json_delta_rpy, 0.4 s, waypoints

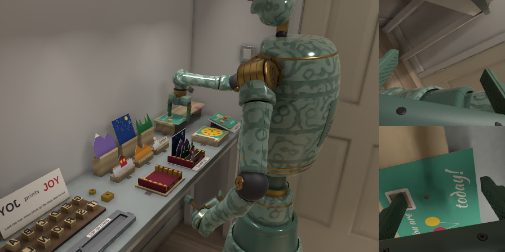R 582 -260 885, 4 0 -100, -100 0 -4, 99. L 212 146 720, 33 -91 -25, -65 -41 64, 110. Base. Camera -226 1226 1508, 42 -83 -37, -89 -46 4

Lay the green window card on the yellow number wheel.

{"right": {"position": {"x": 0.4, "y": 0.0, "z": -3.4}, "rotation": {"roll": 0.2, "pitch": 0.4, "yaw": 0.0}, "grip": 0.78}, "left": {"position": {"x": 0.5, "y": -0.1, "z": -0.4}}, "base": {"forward": 0.0, "left": -0.2, "turn_left": 0.0}}
